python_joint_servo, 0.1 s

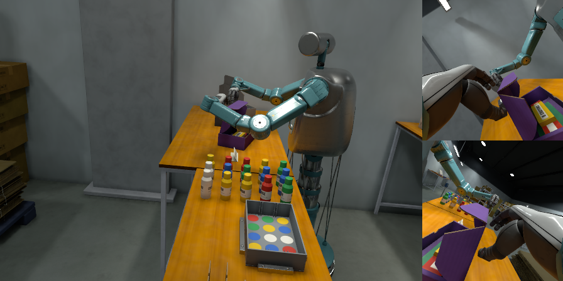R joints 56 22 -25 65 104 -89 -58, 519 -109 203, -18 56 -81, 12 83 54, 61, tips 15 9 124, 21 85 126, 4 84 126. L joints 51 35 -30 76 125 -79 -67, 500 144 235, -4 -70 -71, -5 72 -70, 60, tips 15 -9 124, 21 -84 125, 4 -84 125. Torso joints 376. Base. Camera 19 1763 658, 30 -89 -34, -94 -34 6
right.servo_j([0.972, 0.383, -0.428, 1.131, 1.821, -1.556, -1.009])
right.gripper.move(0.061)
right.move_thumb(0.015, 0.009, 0.124)
right.move_index(0.021, 0.085, 0.126)
right.move_middle(0.004, 0.084, 0.126)
left.servo_j([0.893, 0.619, -0.516, 1.320, 2.174, -1.373, -1.170])
left.gripper.move(0.060)
left.move_thumb(0.015, -0.009, 0.124)
left.move_index(0.021, -0.084, 0.125)
left.move_middle(0.004, -0.084, 0.125)
torso.move(0.376)
base.move(0.000, 0.000, 0.000)

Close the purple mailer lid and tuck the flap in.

right.servo_j([0.952, 0.388, -0.383, 1.042, 1.896, -1.601, -0.990])
right.gripper.move(0.060)
right.move_middle(0.004, 0.084, 0.125)
left.servo_j([0.943, 0.564, -0.543, 1.168, 2.197, -1.422, -1.095])
